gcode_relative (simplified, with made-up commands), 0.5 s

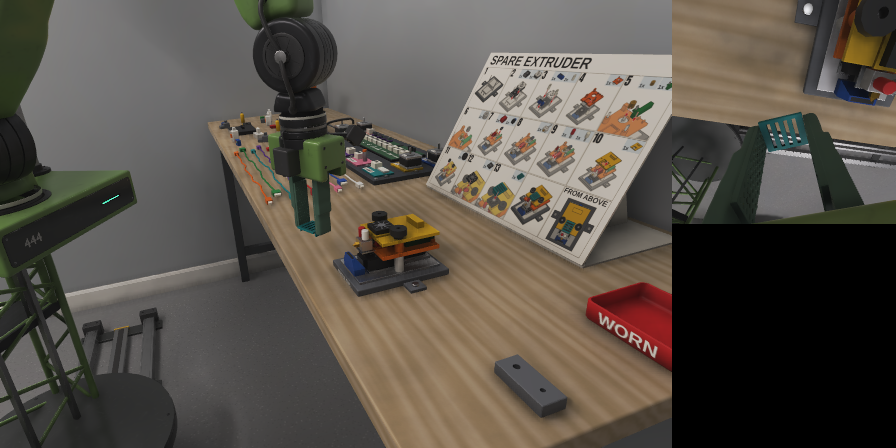R 676 -54 57, 0 0 -100, 82 -57 0, 35. Base. Camera 846 -644 317, -21 90 -38, 98 20 -7

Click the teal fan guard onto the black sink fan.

G91 G1 X63.4 Y-10.4 Z35.3 A0.9 B1.3 C39.8 S30.1
